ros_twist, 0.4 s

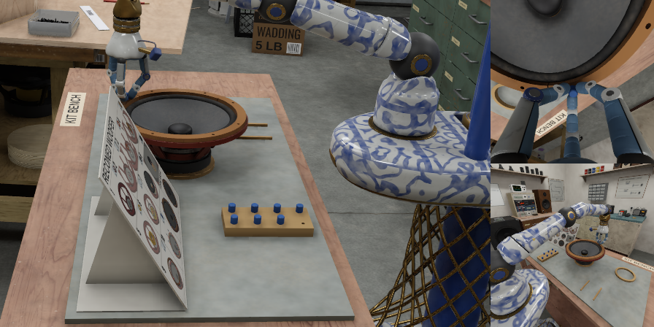R 702 -70 156, 1 2 -100, 96 28 1, 11, tips 0 -12 146, 13 8 146, -11 7 146. Base. Camera 660 1609 796, -13 -89 -43, -99 11 7

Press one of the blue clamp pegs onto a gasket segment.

twist: {linear: {x: -0.006, y: 0.009, z: 0.034}, angular: {x: 0.00, y: 0.00, z: 0.00}}
gripper: {position: 0.023}
thumb: {thumb_x: 0.000, thumb_y: -0.024, thumb_z: 0.001}
index: {index_x: 0.018, index_y: 0.011, index_z: 0.001}
middle: {middle_x: -0.018, middle_y: 0.013, middle_z: 0.001}
cmd_vel: {linear: {x: 0.000, y: 0.000}, angular: {z: 0.000}}
